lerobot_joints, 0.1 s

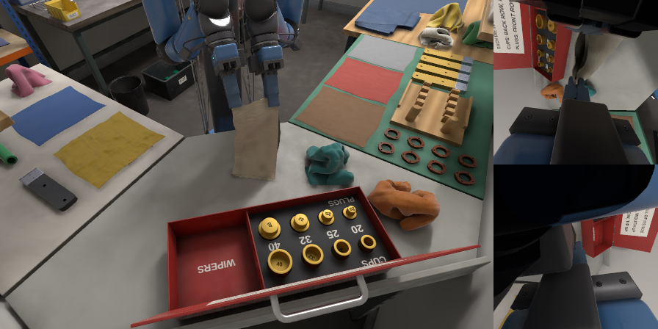R joints -23 -3 138 -14 -99 -71, 463 -110 230, 62 0 -79, 78 -4 62, 2. L joints -40 5 125 -21 -97 -62, 472 -13 212, 61 -6 -79, -79 5 -62, 5. Torso joints 687. Base. Camera 969 -246 625, -61 19 -77, 33 95 -2
{"right_j1.pos": -23.2, "right_j2.pos": -3.3, "right_j3.pos": 138.4, "right_j4.pos": -14.2, "right_j5.pos": -98.8, "right_j6.pos": -71.5, "right_grip.pos": 2, "left_j1.pos": -40.2, "left_j2.pos": 4.6, "left_j3.pos": 125.3, "left_j4.pos": -20.6, "left_j5.pos": -96.5, "left_j6.pos": -62.3, "left_grip.pos": 6, "t1.pos": 686.8, "forward.pos": 0.0, "left.pos": 0.0, "turn_left.pos": 0.0}

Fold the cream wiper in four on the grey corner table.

{"right_j1.pos": -21.7, "right_j2.pos": 3.2, "right_j3.pos": 136.9, "right_j4.pos": -12.9, "right_j5.pos": -100.8, "right_j6.pos": -74.8, "right_grip.pos": 0, "left_j1.pos": -37.9, "left_j2.pos": 9.1, "left_j3.pos": 125.0, "left_j4.pos": -21.8, "left_j5.pos": -98.1, "left_j6.pos": -64.2, "left_grip.pos": 0, "t1.pos": 686.9, "forward.pos": 0.0, "left.pos": 0.0, "turn_left.pos": 0.0}
